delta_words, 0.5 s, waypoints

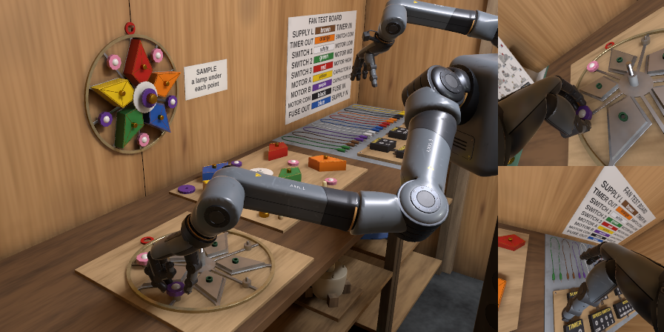R 383 302 1568, 0 100 0, -30 0 95, 96, tips 17 -13 122, 29 106 123, 6 107 125, -18 107 121. L -139 543 772, 0 100 0, 94 0 -34, 29, tips 17 -24 124, 26 -69 125, 6 -70 124, -13 -42 57. Base. Camera 586, 0 36 93, 100 0 0

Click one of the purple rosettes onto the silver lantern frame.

R right 0 L left 1 down 5 tipaway 0 close 15t501490498i500505499m500505498r500501500
